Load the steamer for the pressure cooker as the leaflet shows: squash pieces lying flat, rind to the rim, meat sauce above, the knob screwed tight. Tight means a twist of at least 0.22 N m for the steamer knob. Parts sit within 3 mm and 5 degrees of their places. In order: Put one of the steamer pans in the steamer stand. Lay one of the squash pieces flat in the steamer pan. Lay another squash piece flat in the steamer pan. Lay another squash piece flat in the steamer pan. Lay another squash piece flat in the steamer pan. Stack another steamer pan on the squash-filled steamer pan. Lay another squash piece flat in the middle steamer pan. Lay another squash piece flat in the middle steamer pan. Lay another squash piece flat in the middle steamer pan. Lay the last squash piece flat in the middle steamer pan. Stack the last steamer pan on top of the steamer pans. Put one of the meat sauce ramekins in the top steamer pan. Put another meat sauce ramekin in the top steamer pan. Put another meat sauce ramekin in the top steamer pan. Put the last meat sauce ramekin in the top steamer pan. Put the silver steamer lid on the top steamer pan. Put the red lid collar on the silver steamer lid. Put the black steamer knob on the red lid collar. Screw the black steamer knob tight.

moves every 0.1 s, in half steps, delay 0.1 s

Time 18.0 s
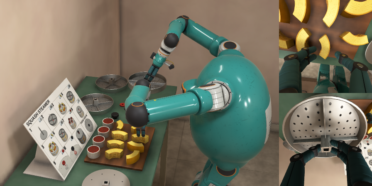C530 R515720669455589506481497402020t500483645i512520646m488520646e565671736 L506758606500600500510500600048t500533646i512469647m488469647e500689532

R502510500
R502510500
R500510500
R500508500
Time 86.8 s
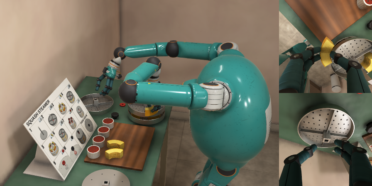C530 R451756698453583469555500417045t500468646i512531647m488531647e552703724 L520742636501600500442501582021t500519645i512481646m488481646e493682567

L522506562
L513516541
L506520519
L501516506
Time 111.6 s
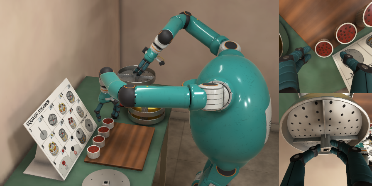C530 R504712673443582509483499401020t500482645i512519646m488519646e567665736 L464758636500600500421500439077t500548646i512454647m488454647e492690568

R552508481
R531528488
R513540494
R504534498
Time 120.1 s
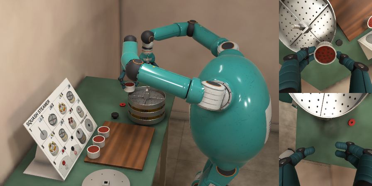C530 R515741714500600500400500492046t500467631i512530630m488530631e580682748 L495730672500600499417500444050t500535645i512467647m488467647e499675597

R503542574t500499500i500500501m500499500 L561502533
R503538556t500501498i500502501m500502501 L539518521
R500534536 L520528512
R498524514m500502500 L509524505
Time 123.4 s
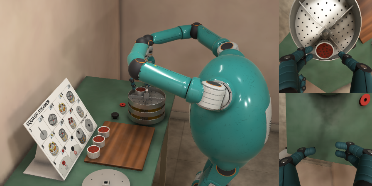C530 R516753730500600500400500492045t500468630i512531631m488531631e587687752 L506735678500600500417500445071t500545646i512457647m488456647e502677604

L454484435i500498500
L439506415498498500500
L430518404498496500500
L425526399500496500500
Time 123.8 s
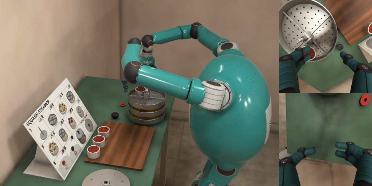C530 R516753730500600500400500492045t500468630i512531631m488531631e587687752 L495732663500600500417499444077t500548646i512453647m488453647e497675591

L425528399500496500500
L425532399500496500500
L427534400498496500500
L429536402498496500500
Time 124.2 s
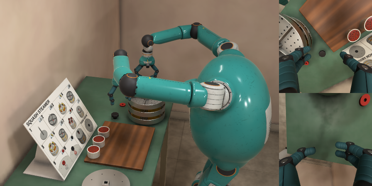C530 R516753730500600500400500492045t500468630i512531631m488531631e587687752 L479739641500600500419500441077t500548646i512453647m488453647e493679570

L432538406500496500500
L439542415500496500500
L449544432
L466548456
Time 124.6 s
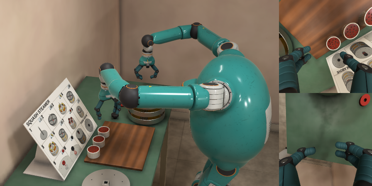C530 R516753730500600500400500492045t500468630i512531631m488531631e587687752 L464748622500600500421500439077t500548646i512453647m488453647e494683555

L483550476
L493538491
L498524498
L500510502
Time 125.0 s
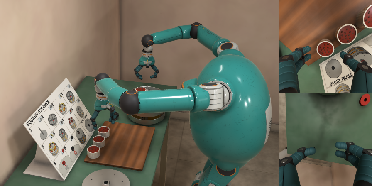C530 R516753730500600500400500492045t500468630i512531631m488531631e587687752 L461757618500600500421500439077t500548646i512453647m488453647e494688551

L502506500
L500502500
hold
hold
hold
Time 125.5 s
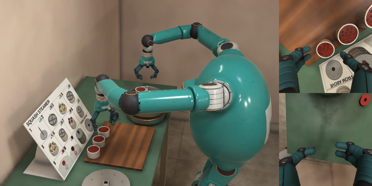C530 R516753730500600500400500492045t500468630i512531631m488531631e587687752 L461758618500600500421500439077t500548646i512453647m488453647e494689551

L500512500t500495500i500505500m500505500
L498524500
L498532500i500505500m500505500
L500530500t500496500i500505500m500505500
L502522500500502500500t500496500i500505500m500505500
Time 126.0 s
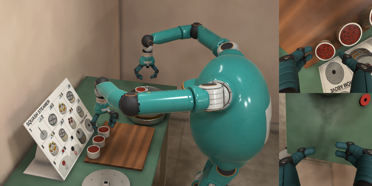C530 R516753730500600500400500492045t500468630i512531631m488531631e587687752 L460762618500600500421500438069t500543646i512458647m488457647e494691552

L500512500t500495500i500505500m500505500
Lt500495500i500505500m500505500
Lt500495500i500505500m500505500
Lt500495500i500505500m500505500
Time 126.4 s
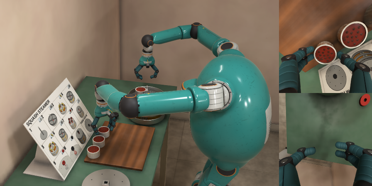C530 R516753730500600500400500492045t500468630i512531631m488531631e587687752 L460765618500600500421500439058t500538646i512463647m488463647e494692552

Lt500495500i500505500m500505500
Lt500499500i500501500m500501500
Lt500495499i500504499m500504499
Lt500489498i500508499m500508499
Lt500485497i500510498m500511498
Li500510498
Lt500485497i500511498m500511498
hold
Lt500486497
Lm500512498
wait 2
L500488500
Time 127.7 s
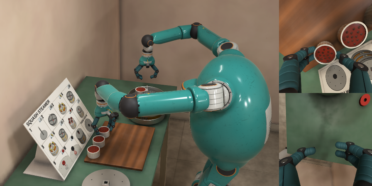C530 R516753730500600500400500492045t500468630i512531631m488531631e587687752 L460765618500600500421500439050t500534646i512467647m488467647e494692552

L500472500
L500448502
L504428501
L513420508
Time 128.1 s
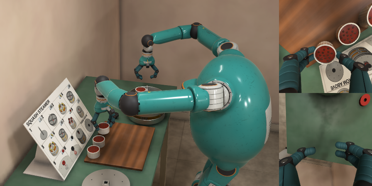C530 R516753730500600500400500492045t500468630i512531631m488531631e587687752 L460757618500600500421500439050t500534646i512467647m488467647e494690552

L524424515
L546432531500502500500
L568440544e500462516
L583452552500504498500
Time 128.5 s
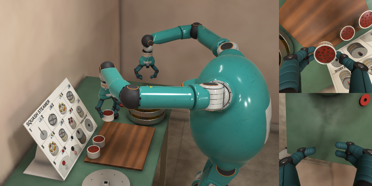C530 R516753730500600500400500492045t500468630i512531631m488531631e587687752 L468741622499600500420500440050t500534646i512467647m488467647e494682552

L589464553
L592472557500504500500
L594478557
L594480559500504498500
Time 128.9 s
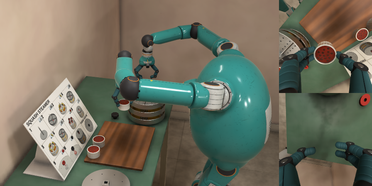C530 R516753730500600500400500492045t500468630i512531631m488531631e587687752 L488734634499600500418499442050t500534646i512467647m488467647e494676558

L594482559
L592484557500502498500
L590486555500504500500
L583492552
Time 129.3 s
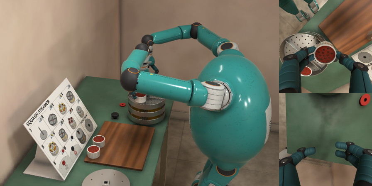C530 R516753730500600500400500492045t500468630i512531631m488531631e587687752 L508730646499600499417499444050t500534646i512467647m488467647e494673571

L572498543
L550510530
L533520520e503502528
L515522510
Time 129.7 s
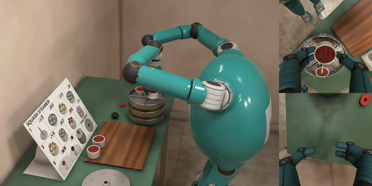C530 R516753730500600500400500492045t500468630i512531631m488531631e587687752 L522731654499600499417499445050t500534646i512467647m488467647e496672584

L504516503
L500510500
hold
hold
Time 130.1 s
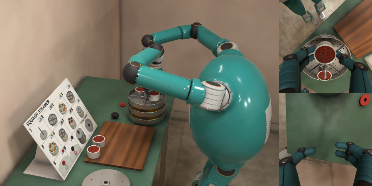C530 R516753730500600500400500492045t500468630i512531631m488531631e587687752 L523735655499600499417499445050t500534646i512467647m488467647e496673586

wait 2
L498510498
L496520499
L496524500500500498500
L498524500
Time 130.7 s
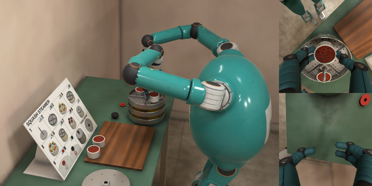C530 R516753730500600500400500492045t500468630i512531631m488531631e587687752 L522737655499600499417499445050t500534646i512467647m488467647e496675586

L500522500
L500518500
L500512500
L500506500
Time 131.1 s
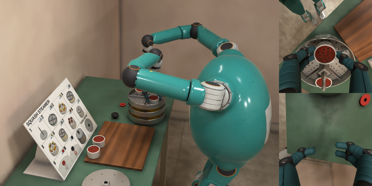C530 R516753730500600500400500492045t500468630i512531631m488531631e587687752 L522742655500600499417500445050t500534646i512467647m488467647e495677586

L500502500
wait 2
Lt500493499i500506499m500506499
L500500500t500501500i500501500m500501500
L500498500t500502500i500498500m500498500
L498492500t500502500i500497500m500497500
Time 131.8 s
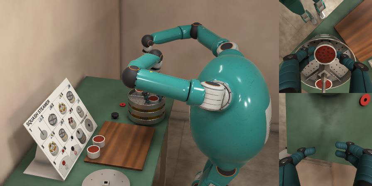C530 R516753730500600500400500492045t500468630i512531631m488531631e587687752 L522742655500600499417500445053t500536646i512467647m488466647e495678586

L498482500t500503500i500496500m500496500
L498474498t500507500i500492500m500493500
L492468485500502500500t500511500i500489500m500489500
L480468468500506500500
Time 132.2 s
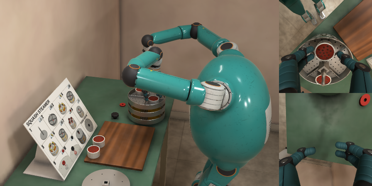C530 R516753730500600500400500492045t500468630i512531631m488531631e587687752 L522738655500600499417500445064t500541646i512460647m488460647e495676585

L465482442500514500500
L450500420500526500500
L442514408500540500500
L442518406500550500500
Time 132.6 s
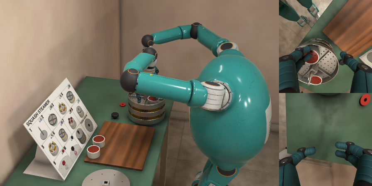C530 R516753730500600500400500492045t500468630i512531631m488531631e587687752 L513735641500600500409500458077t500548646i512454647m488453647e494675572

L440522409500556500500
L439524411500558500500
L435524413498558500500
L431524416498558500500
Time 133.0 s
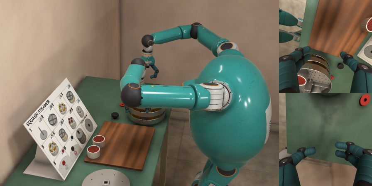C530 R516753730500600500400500492045t500468630i512531631m488531631e587687752 L499740621500600501400500498078t500548646i512453647m488453647e495679549

L425524419500558502500
L424522423500558502500e527502440
L420522425498558500500
L418524428498558500500
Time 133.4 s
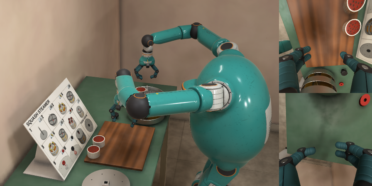C530 R516753730500600500400500492045t500468630i512531631m488531631e587687752 L483745604500600501408500540078t500548646i512453647m488453647e501681533

L417526430498556502500
L415524432500554502500
L419524435500544502500
L426526443498530502500
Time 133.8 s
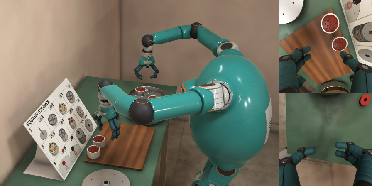C530 R516753730500600500400500492045t500468630i512531631m488531631e587687752 L465751589501600501431500572078t500548646i512453647m488453647e504683527

L442526453498516502500
L458528467498508500500
L478524483
L491518495
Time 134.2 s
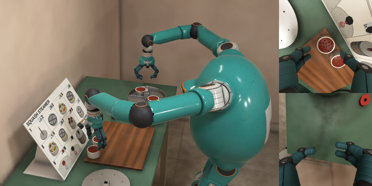C530 R516753730500600500400500492045t500468630i512531631m488531631e587687752 L453757581501600500439501580078t500548646i512453647m488453647e504686527

L498510500500500502500
hold
L502502500
hold
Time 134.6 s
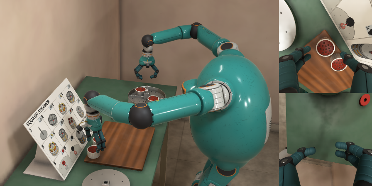C530 R516753730500600500400500492045t500468630i512531631m488531631e587687752 L453758580501600500439500580078t500548646i512453647m488453647e503688527

hold
hold
L496510497t500494500i500505500m500505500
L491520493500498502500
L493526495i500505500m500505500
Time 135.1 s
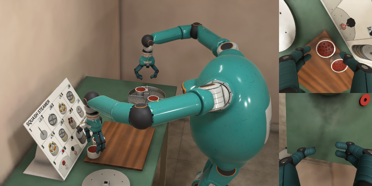C530 R516753730500600500400500492045t500468630i512531631m488531631e587687752 L452760580500600500439500579073t500546646i512455647m488455647e503688527

L496526499t500496500i500505500m500505500
L500520500t500496500i500505500m500505500
L500512500t500496500i500505500m500505500
L500506500t500495500i500505500m500505500
